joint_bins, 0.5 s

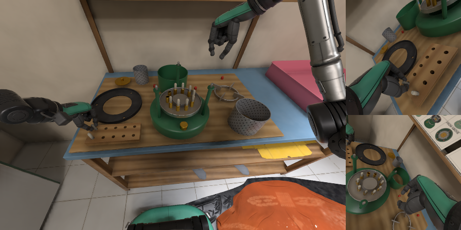R joints 75 39 -27 94 71 -99 -3, 559 -201 276, 0 0 -100, 77 64 0, 9, tips 15 30 124, 15 64 126, 7 44 74, -10 40 66, -22 39 59. L joints 33 82 -33 126 67 -53 22, 458 266 59, -1 0 -100, -92 38 1, 0, tips 15 -35 124, 16 -57 126, 7 -43 74, -10 -40 66, -21 -39 59. Torso joints 219. Base. Head -6 40. Camera 149 -6 446, 65 -8 -75, -10 -100 2

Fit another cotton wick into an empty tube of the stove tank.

128 128 128 128 128 128 128 24 128 128 128 128 128 128 128 128 128 128 128 128 128 128 128 135 129 133 131 137 119 127 0 129 123 126 129 131 126 128 128 126 128 128 126 129 128 126 128 128 128 128 128 128
